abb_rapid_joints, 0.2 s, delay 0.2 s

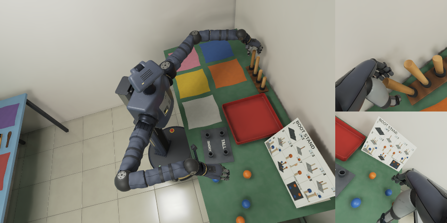R joints -20 112 26 114 102 -49 15, 500 -331 302, 0 0 -100, 94 34 0, 96, tips 15 -12 123, 21 106 124, 4 106 125, -13 107 122, -28 104 102. L joints 94 75 -98 65 -98 50 -162, 578 643 185, 0 0 -100, -91 -41 0, 52, tips 15 -14 125, 21 -80 126, 4 -81 125, -12 -81 122, -27 -83 109. Torso joints 697. Base. Camera 599 -632 1489, -33 43 -84, 93 31 -21
T_ROB_R: MoveAbsJ [-20.4,112.5,25.8,113.5,101.7,-49.0,15.5], vmax, fine, tool0;
T_ROB_R: g_MoveTo 96.0;
T_ROB_R: Set_thumb [14.9,-12.1,123.0];
T_ROB_R: Set_index [21.1,105.7,124.2];
T_ROB_R: Set_middle [3.9,106.3,125.3];
T_ROB_R: Set_ring [-12.5,106.7,121.6];
T_ROB_R: Set_little [-28.2,104.4,102.2];
T_ROB_L: MoveAbsJ [93.6,74.8,-98.4,64.5,-97.7,50.1,-162.3], vmax, fine, tool0;
T_ROB_L: g_MoveTo 51.9;
T_ROB_L: Set_thumb [15.1,-13.6,124.5];
T_ROB_L: Set_index [21.0,-80.2,125.6];
T_ROB_L: Set_middle [4.1,-80.7,125.2];
T_ROB_L: Set_ring [-12.4,-80.9,121.6];
T_ROB_L: Set_little [-27.2,-82.9,109.0];
Set_torso [696.8];
Set_base [0.0,0.0,0.0];

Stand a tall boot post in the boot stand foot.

T_ROB_R: Set_thumb [14.9,-12.0,123.1];
T_ROB_R: Set_index [21.1,105.6,124.3];
T_ROB_R: Set_ring [-12.6,106.7,121.6];
T_ROB_L: MoveAbsJ [93.7,74.9,-98.3,64.5,-97.6,50.2,-162.5], vmax, fine, tool0;
T_ROB_L: g_MoveTo 46.6;
T_ROB_L: Set_thumb [15.1,-18.6,124.5];
T_ROB_L: Set_index [21.0,-75.2,125.6];
T_ROB_L: Set_middle [4.1,-75.7,125.2];
T_ROB_L: Set_ring [-12.4,-75.9,121.6];
T_ROB_L: Set_little [-27.2,-76.9,109.0];
